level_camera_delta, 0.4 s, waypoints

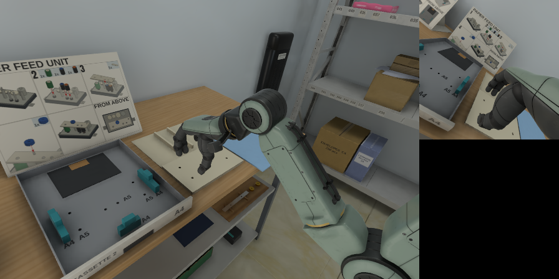R -1 392 497, -11 99 12, -68 -16 71, 61, tips 19 16 149, 31 96 150, 8 96 150, -14 48 79. Camera 507, 6 55 84, 99 -12 0

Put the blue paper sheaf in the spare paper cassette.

R646501562513499512496t500503500i500498500m500497500r501501500
